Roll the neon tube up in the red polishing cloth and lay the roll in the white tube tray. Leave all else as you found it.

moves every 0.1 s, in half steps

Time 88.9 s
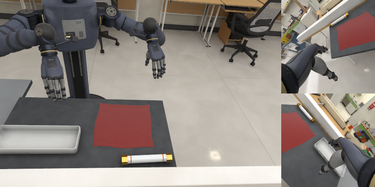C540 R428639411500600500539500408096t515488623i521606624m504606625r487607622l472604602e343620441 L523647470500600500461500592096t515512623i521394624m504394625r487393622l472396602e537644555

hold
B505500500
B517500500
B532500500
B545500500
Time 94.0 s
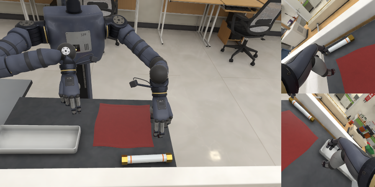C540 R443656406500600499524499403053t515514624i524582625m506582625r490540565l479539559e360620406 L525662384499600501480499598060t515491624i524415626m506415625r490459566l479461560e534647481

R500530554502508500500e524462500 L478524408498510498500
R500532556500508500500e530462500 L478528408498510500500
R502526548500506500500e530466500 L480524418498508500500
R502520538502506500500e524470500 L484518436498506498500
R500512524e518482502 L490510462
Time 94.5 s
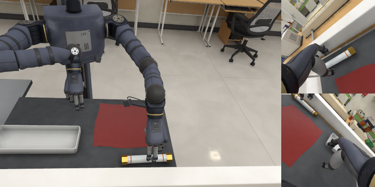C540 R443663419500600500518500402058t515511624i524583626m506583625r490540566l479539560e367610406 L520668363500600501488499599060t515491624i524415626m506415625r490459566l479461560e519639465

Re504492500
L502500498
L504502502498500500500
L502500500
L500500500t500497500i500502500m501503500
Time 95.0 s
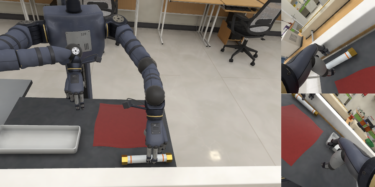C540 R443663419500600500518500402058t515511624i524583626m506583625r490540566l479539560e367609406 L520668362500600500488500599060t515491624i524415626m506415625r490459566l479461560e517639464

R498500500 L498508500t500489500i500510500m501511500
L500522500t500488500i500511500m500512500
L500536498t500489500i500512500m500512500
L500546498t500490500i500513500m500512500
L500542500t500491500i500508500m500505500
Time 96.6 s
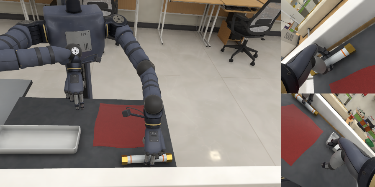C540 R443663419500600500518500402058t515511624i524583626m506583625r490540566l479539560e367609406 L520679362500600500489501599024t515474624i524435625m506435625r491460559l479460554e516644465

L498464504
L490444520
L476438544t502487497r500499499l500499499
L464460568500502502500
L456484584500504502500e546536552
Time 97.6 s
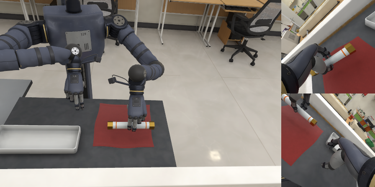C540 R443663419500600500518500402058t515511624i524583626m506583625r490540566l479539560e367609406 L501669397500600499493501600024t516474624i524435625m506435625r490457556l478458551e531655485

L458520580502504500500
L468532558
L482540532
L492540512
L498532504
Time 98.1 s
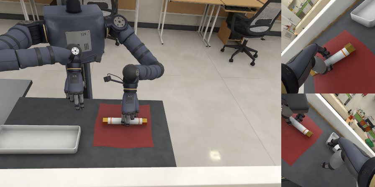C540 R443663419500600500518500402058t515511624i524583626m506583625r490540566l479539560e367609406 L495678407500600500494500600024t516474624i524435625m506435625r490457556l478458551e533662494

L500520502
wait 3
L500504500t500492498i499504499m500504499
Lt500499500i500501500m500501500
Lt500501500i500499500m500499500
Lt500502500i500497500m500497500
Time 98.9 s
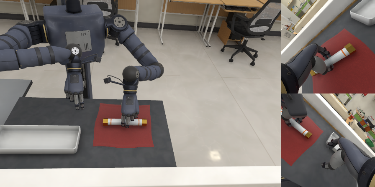C540 R443663419500600500518500402058t515511624i524583626m506583625r490540566l479539560e367609406 L495679408500600500495500600026t515476624i524434625m506434625r490457556l478458551e533663495

Lt500503500i500496500m500496500
Lt500506500i500493500m500492500r500501501l500501501
Lt500514500i500486500m500485500r500501502l500501504
Lt500511500i500487500m500487500r500502506l500501503
Lr500501504l501501505
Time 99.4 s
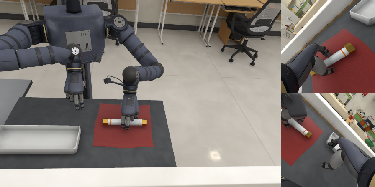C540 R443663419500600500518500402058t515511624i524583626m506583625r490540566l479539560e367609406 L495680408500600500495500600053t515487624i524420625m507419625r490458558l478460554e533664495

Lr500501506l501501504
Lt500501500r500501505l501501504
hold
hold
Ll500500501
L500494500
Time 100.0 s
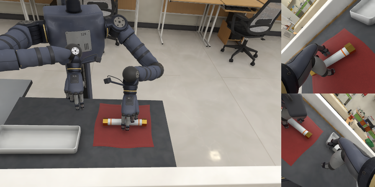C540 R443663419500600500518500402058t515511624i524583626m506583625r490540566l479539560e367609406 L495679408500600500495500600058t515490624i524417625m507417625r490460565l479461559e533664495

R504502502 L500478500
R508504504 L504462504
R518508508 L514452514500502500500
R534514516 L532458530500504500500e530474522
R556520526e570494504 L556480556500508500500
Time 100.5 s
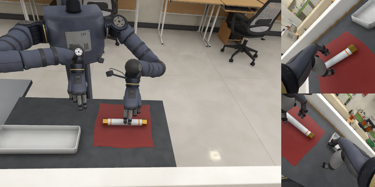C540 R447665421500600500518500402058t515511624i524583626m506583625r490540566l479539560e373610406 L498670411500600500496500600058t515490624i524417625m507417625r490460566l479461560e536659496

R572522530e586484510 L574500574500510500500
R578522532498500500500e590494514 L580510580500512502500
R570528532 L574516574500512502500
R554542524 L558530560500508500500
R536548516 L538540540502506500500
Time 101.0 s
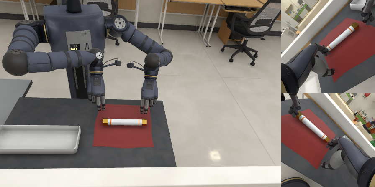C540 R465673429500600500518500402058t515511624i524583626m506583625r490540566l479539560e395611409 L517674430500600499505501600058t515490624i524417625m507417625r490460566l479461560e548655523

R518544506 L518540520
R506534502 L506532506
R498518500 L500518500
hold
hold
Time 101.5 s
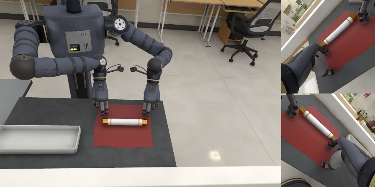C540 R468681430500600500518500402058t515511624i524583626m506583625r490540566l479539560e398615410 L520680432500600500507500600058t515490624i524417625m507417625r490460566l479461560e548655529

hold
R500502500 L500504500
R500510500 L500510500
R500516500 L500516500
R500514500 L500514500
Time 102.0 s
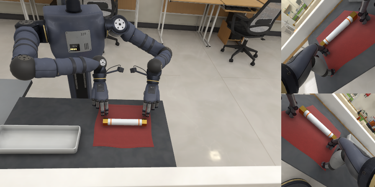C540 R468682430500600499518499402058t515511624i524583626m506584625r490540566l479539560e398616410 L520682432500600499507501600058t515490624i524417625m507417625r490460566l479461560e548656529

R500514500 L500514500
Rt500499500
Rm501500500
R500514500 Li500499500m500499500
hold
R500514498t500507500i500494499m500493500 Lt500493500i500507500m500506500
R500512496t500512500i500488500m500488500 L500514496t500487500i500512500m500512500
R500510494i500488500 L500512494
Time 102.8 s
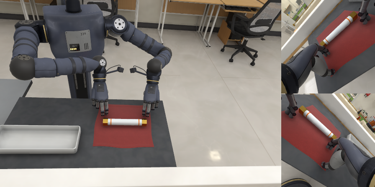C540 R468682429501600500517500402054t515511624i524578625m506582625r490540566l479539560e398616410 L520682432500600499507501600054t514489624i524420626m506421625r490460566l479461560e547656529

R500510492t500501500i500488500m500501500 L500512494t501500500i500501500m500512500
R500510490t500498500i500487500 L502512494500500500500i500497500m500512500
R500510490t501509499i499497499m500496499r500500499l500500499 L502512492t501496500i500503500m500499500
R500510492498500502500t501521497i499494498m500488498r500500497l500500497 L502512492498500500500t501484498i499509499m500502498r500500498l500500498
R500510494498500502500t502530494i498491496m500484496l501500497 L502512494t502472496i499513498m499505497r500500497l501500497
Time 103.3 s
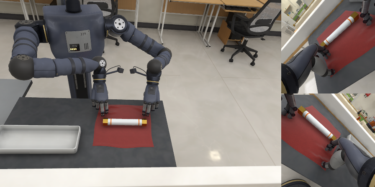C540 R468682428500600499518499402043t515513624i524567625m506574624r490540565l479539559e398616410 L520682431500600499507501600047t515490624i524426626m506432625r490460565l479461559e547657528

R500508490496500500500t502530494i499490497m500488497r500500497 L502512492498500500500t502468494i499513497m499509497
R502508486t502522495i499491498m499491498r500500497l501501497 L500510486t502471494i499510498m500508498r500500497l501499497
R502506488496500500500t501511497i499493499m499493499 L500508488496500502500t502479494i499508498m500508498r500500497
R500506492496500500500t500507499i500494500m500493500r500500497l500500498 L500506492494500500500t501489497i499506499m500507499l500500498
R498506494496500500500t500508498i500495500m500494500r500500497l500500498 L502506496494500500500t501494499i500505500m500506499r500500497l500500498
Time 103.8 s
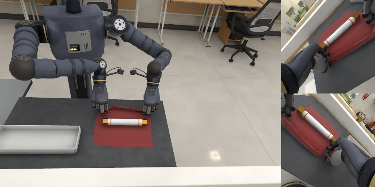C540 R468683426501600496518496402000t517541620i522554622m506558621r490540560l479540555e398616410 L520683429500600496507504600000t517457618i522443622m506444621r491460560l479460555e547658528

R500508492496500500500t500510497i499494499m500495500l500500498 L502506494496500500500t501494499i500506500m500506499l500500498
R500508490494500500500i499493499m500496500r500501498l500501498 L502508492496500500500t501492498i500507499m500507498r499499497l500499498
R500510488494502500500t500508498i499494499l500501498 L500510490496500500500t500492498m500506499l500499498
R500510488496502500500t500505499i500496499m500500501r499501498 L500512490496500500500t500494499i499504500m500504500
Rt499502500i500497500m500502502l500501499 Lt499498501i500502501m500501501r500499499l500499499
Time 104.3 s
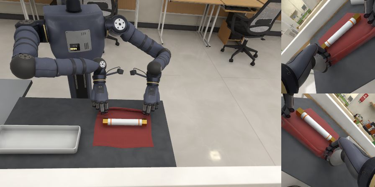C540 R468682426502600492518491402000t516539621i523553624m506553622r490541557l479541552e398615410 L520682428500600491507509599000t517459621i523446623m506449622r490459557l478459552e546658529

Rt499500501i500498500r499501499l500501499 L502512494t499500501i500501501l500499499
Rt499499502i500499501m500502502r500502500 Lt499501501m500500501r500498499
Rt499498501m500502501r500501501l500500501 Lt499502501r500499500
Rt499498501r500500502l501499502 Lt499503501i500499500m500500501r500500502l501501502
Rr500499503l501499503 Lt499504502m500499501r500501503l501501503
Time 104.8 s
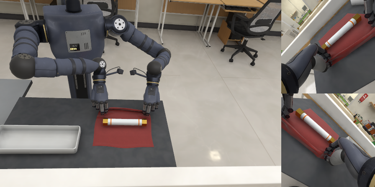C540 R468682425502600492518491402002t516537623i523552625m506556624r490542557l478541552e398615410 L520682428500600491507509599000t517461622i523447624m506448624r490458557l478458551e546658529

Rt499498501r500499504l501499503 Li500499501r500501504l501501503
Rl500499503 Lt498504502r500501503l500501503
Rt499501500m500499500r500499503l500499503 Lt499501501i500501500m500501500r500500503l500501503
R498512494t499506499i499496499m500496499r500500501l500500501 L502514496t499495499i500504499m500504499r500500501l500500501
Rt500512496i499493497m500494497r500501498l500501498 Lt500489496i499507497m499507497r500499498l500499498
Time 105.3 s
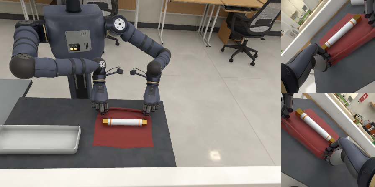C540 R468682425502600492518491402001t517538623i523551625m506555624r490541562l478540556e398615410 L520682427500600491507509599000t517461623i523446625m506449625r490459562l478460556e546658529

R500510492t500512496m500494498r500500497l501501498 Lt500488496m499507497
Rt500513496i499493497r500500497l501501498 Li498507498r500500497
Rr500501497l500501498 Lr500499497l500499498
Rm500498499r500501497 Lt500488496i499508497m500506497
Rt500513495i497492497l500500498 Li499508497l500499498
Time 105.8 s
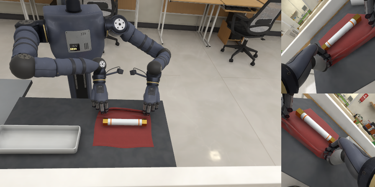C540 R468682425502600492518492402000t517539623i524551625m506550623r490542558l478542553e398615410 L520682427500600491507509599000t517461623i523447625m506451624r490458557l478458552e546658529

Rm500497499r500501498l500500498 Lt500487496r499499499
hold
Lm499507497
Ri498491497 Lt500487495r500500499
Li498509497
R498504492 L500508496t500486495
R498494490t501514496 L500498496m499507496
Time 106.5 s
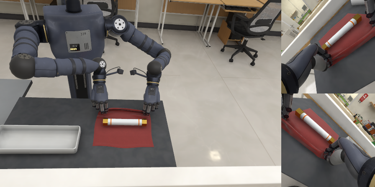C540 R468682425502600492517492402000t516538623i523551625m506550623r490543556l478542551e398615410 L520682427500600491507509599000t517461623i524448626m507451625r490457556l478458551e546658528

R500478490 L500482494
R500462490t501514495 L500462490m499507496
R500458488t501515494i498490496m499496498 L500454488
R500464482 L500462486
R500478482 L500478486
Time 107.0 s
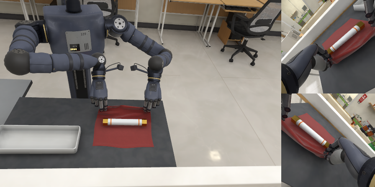C540 R468673421501600491517491402000t516540623i524551626m505550623r490543556l478542551e395610410 L520673424500600491507509599000t517461623i524448626m507451625r490457556l478458551e547656523

R502490490t501514495 L500492492
hold
R500500502 L500500502
hold
hold
hold
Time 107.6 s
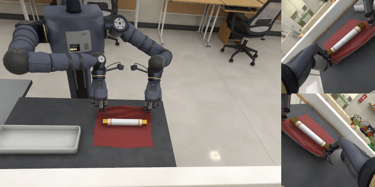C540 R468672420501600492517491402000t516540623i524551626m505550623r490543556l478542551e395609410 L520672424500600491507509599000t517461623i524448626m507451625r490457556l478458551e547656522

hold
hold
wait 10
R500494486 L500494486
R502490470 L502488468
R502488454 L502486452
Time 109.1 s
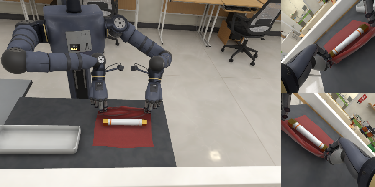C540 R469671416501600492518491402000t516540623i524551626m505550623r490543556l478542551e393608409 L521671419499600491507509599000t517461623i524448626m507451625r490457556l478458551e546656519

R502490444 L502488442500500500500
R502494440 L502494436
R504500438 L502500436
R504502436 L502502438
R502504438 L504504438
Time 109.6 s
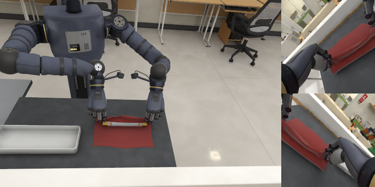C540 R470670399501600492517492402000t516540623i524551626m505550623r490543556l478542551e388608408 L521670402499600492507508599000t517461623i524448626m507451625r490457556l478458551e542656503

R502512442 L504512442
R502518450 L502518450
R502522466 L500522466
R502520482 L500520482
R500512492 L502512494
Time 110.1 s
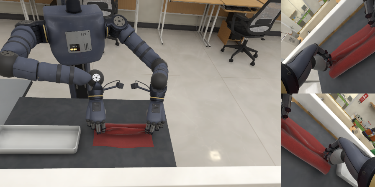C540 R470675389501600492517492402000t516540623i524551626m505550623r490543556l478542551e386611407 L522675392499600492507508599000t517461623i524448626m507451625r490457556l478458551e537657494

hold
hold
hold
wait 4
R500500498 L500500498
R500498496t500502498i499501500m501506501r500499502l501499501 L500498496t499494497i498502498m499499498r500501502l501501501
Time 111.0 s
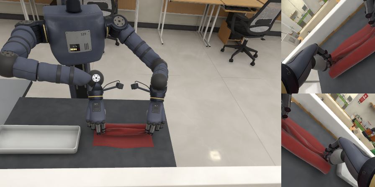C540 R470675389501600491517491402000t516540623i524551626m505550623r490543556l478542551e386611407 L522675392500600491507509599000t517461623i524448626m507451625r490457556l478458551e537657494

R500498494t499481502i502522502m501523503r500499503l501498506 L500496494t498508500i500488500m500485500r500501504l501502505
R500496494t499466502i502535501m501533503r500498508l501498505 L500496494t498519501i500483500m500478501r500503507
R500492494t499467501i500532499m500525501r500499505 L500492494t498522502i500480501m500477502r500502507
R500482494t500479499i498519498m500518499l500500502 L500484496t499514501i500487500m500487501r500501505l500500502
R498462496r500500502l500500502 L498464498i500494500r500500502l500500502
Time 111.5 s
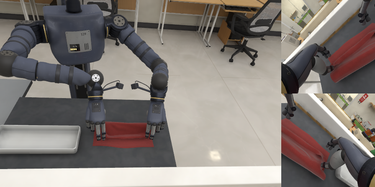C540 R470673388501600492517492402064t515507625i524587626m506584626r490541563l479539556e386610407 L522673391500600491507509599038t515480624i524427626m506426626r490460564l478460556e536656492

R492448498t500497500 L492448506498500500500t500501500r500500502
R472454502502500500500m500502500r500500502l500500502 L470456530492496500500l500500502
R452466504504502502500t500501500r500500502 L448474556486492500500
R440478508506504502500 L434490572482492502500
R436486508506504500500 L430498578480492502500l501501501
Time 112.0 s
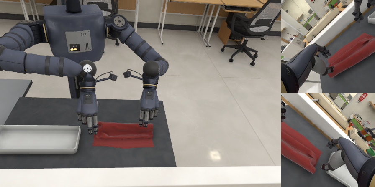C540 R461663388501600494516494401070t515504624i524589626m506589625r490541566l478539559e377604407 L512664400500598482502518598040t515481624i524425626m507425626r490460566l478460559e539658499

R432492508506504502500l501500501 L428504580480492500500
R434492508506504502500 L428504578482492500500
R444494508506504502500 L438502568484492502500
R458496506506502502500 L452502552488494502500
R478498502 L474502528
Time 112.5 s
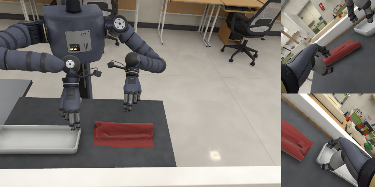C540 R445661390500600499513499401070t515505624i524589626m506589625r490541566l479539560e362603407 L495664419501594466495534594040t515481624i524426626m507425626r490460566l479461560e538667513

hold
R500500498 L500502500500500500500
R500500500
L498500500
hold
